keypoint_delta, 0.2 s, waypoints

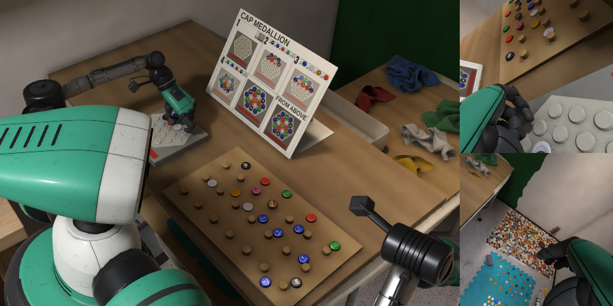R 297 688 410, 0 100 0, 82 0 57, 96, tips 15 -12 123, 21 106 124, 4 106 125, -13 107 122, -28 104 102. L -150 1018 1146, -1 100 1, -79 -2 61, 24, tips 16 -20 107, 17 -74 108, 6 -43 72, -10 -39 62, -22 -41 56. Base. Camera 1914, 0 70 71, 100 0 0

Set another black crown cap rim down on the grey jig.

R501500500499499499499499499 L543500428497500502505500497t500501500i500500500m500500501r500500503l501501504 B500500499
